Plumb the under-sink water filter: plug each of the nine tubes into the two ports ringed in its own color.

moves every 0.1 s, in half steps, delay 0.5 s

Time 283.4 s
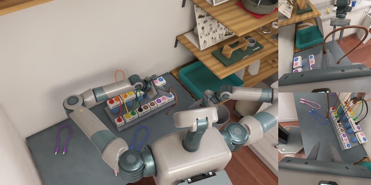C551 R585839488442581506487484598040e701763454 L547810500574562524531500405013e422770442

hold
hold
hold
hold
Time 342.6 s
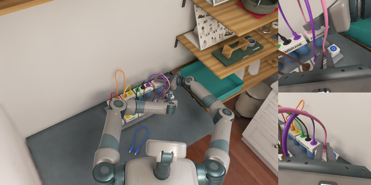C551 R533852566417537541544500590013e625817461 L550871541498560580600500502011e471809467

R498532498 L498532498
R498538498 L499536496
R498544498 L499542496
R498548498 L499546496
R498552498e488508502 L499548496490500501500
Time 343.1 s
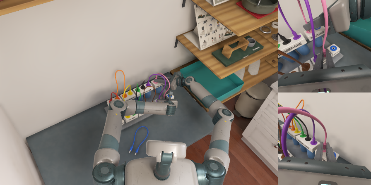C551 R533853566416537541544500590013e624818461 L550872541498559581600500502011e472810466

R496554497 L499548496
R496550497 L499544496
R496548497
hold
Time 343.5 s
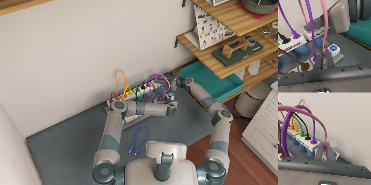C551 R533854565416535542544499590013e623821461 L550873541498557582600500503012e472811466

hold
R496538497 L499534496
R496526497 L499524496
R496514497 L499514496
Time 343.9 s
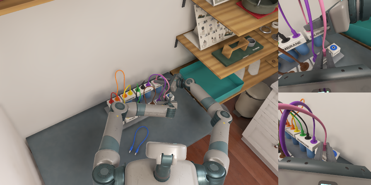C551 R533855566416534542544499590013e623821461 L550874541498556583600500503013e473812466

R496504497 L499504496
R499498496 L497498496
R499494496 L497496496
L497494496
hold
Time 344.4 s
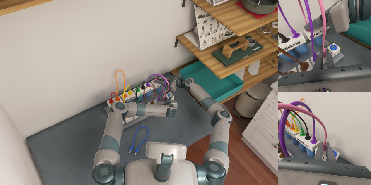C551 R533855566416535541544500590013e623820461 L550874541498557582600500503013e473811466

hold
hold
hold
R499490494
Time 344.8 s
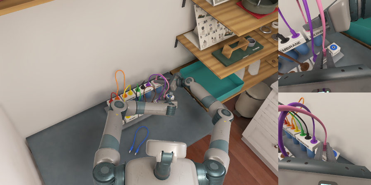C551 R533855566417538540544500590013e625818461 L550874541498560580600500502013e472810466

hold
hold
R499492494500500500510 L497498496500500500510
R499496494 L497502496
hold
